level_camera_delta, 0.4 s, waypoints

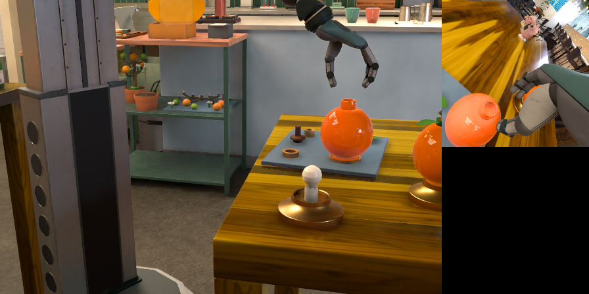R 281 212 1150, 6 100 -2, 94 -7 -32, 54, tips 15 13 124, 24 82 126, 6 82 125. Camera 409, 0 30 95, 100 1 0

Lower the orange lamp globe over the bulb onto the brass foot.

R507516515502497507499t500500500i500501500m500499500
